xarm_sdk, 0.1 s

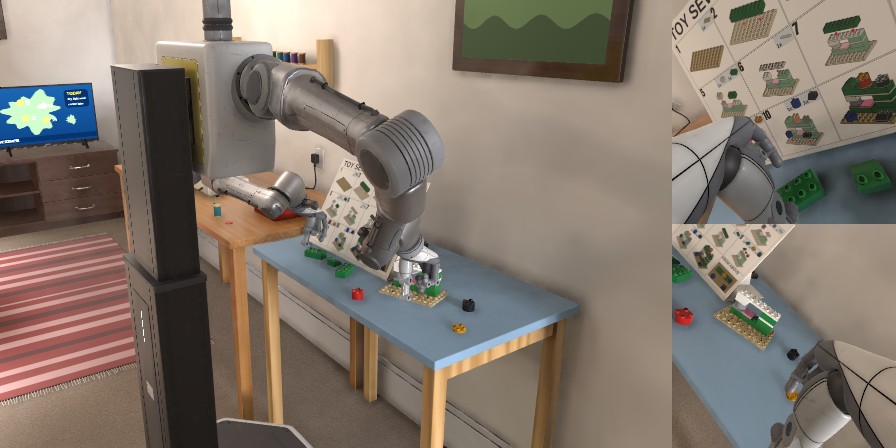R 330 -360 112, 0 0 -100, 95 30 0, 24, tips 15 23 122, 17 79 123, 7 47 80, -11 44 71. L 432 223 44, 0 0 -100, -91 -41 0, 29, tips 15 -20 122, 17 -82 123, 7 -47 80, -11 -43 71. Base. Camera -512 -1299 687, 53 79 -31, 83 -56 -1
right.set_servo_cartesian([330.2, -359.8, 112.0, -179.8, -0.2, 107.4])
right.set_gripper_position(196)
right.move_thumb(15.1, 22.7, 122.1)
right.move_index(16.9, 78.6, 123.3)
right.move_middle(6.8, 47.1, 79.8)
right.move_ring(-10.7, 43.5, 71.1)
left.set_servo_cartesian([432.3, 223.4, 43.6, -179.8, 0.1, -66.1])
left.set_gripper_position(234)
left.move_thumb(14.6, -19.6, 122.0)
left.move_index(16.8, -81.6, 123.4)
left.move_middle(6.7, -47.0, 80.3)
left.move_ring(-10.8, -43.3, 71.3)
base.move(0.0, 0.0, 0.0)

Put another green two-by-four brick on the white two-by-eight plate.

right.set_servo_cartesian([330.2, -359.7, 111.9, -179.8, -0.2, 107.4])
right.move_thumb(15.2, 22.9, 122.1)
right.move_index(16.9, 77.9, 123.3)
right.move_middle(6.9, 47.0, 79.5)
right.move_ring(-10.7, 43.6, 70.4)
left.set_servo_cartesian([431.0, 224.2, 33.4, -179.8, 0.1, -66.1])
left.set_gripper_position(199)
left.move_thumb(15.1, -23.1, 122.0)
left.move_index(16.8, -77.6, 123.4)
left.move_middle(6.7, -47.0, 80.4)
left.move_ring(-10.8, -43.3, 71.4)
